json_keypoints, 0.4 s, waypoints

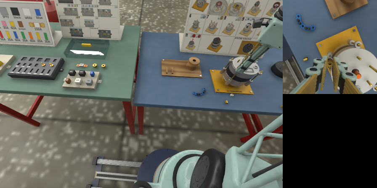R 527 -258 975, 0 0 -100, 84 -54 0, 12. Base. Camera 49 214 1443, 53 3 -85, 7 -100 0
{"arm": {"points": [526.9, -257.4, 1095.4, 513.3, -249.3, 975.4, 540.5, -266.5, 975.5]}, "base": [0.0, 0.0, 0.000]}

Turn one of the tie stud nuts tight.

{"arm": {"points": [527.1, -257.1, 1095.9, 522.3, -243.9, 975.8, 531.9, -270.8, 975.9]}, "base": [0.0, -0.3, 0.000]}
